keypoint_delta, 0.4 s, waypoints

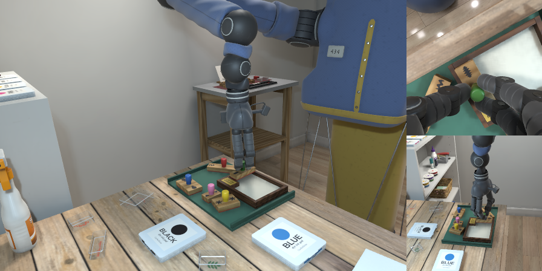R 90 371 783, 5 100 0, 6 0 -100, 5, tips 0 -15 176, 15 13 178, -15 12 178. Camera 441, -2 34 94, 100 5 0

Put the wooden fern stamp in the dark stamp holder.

R501505501495501492495501503t500504499i500497499m500498499
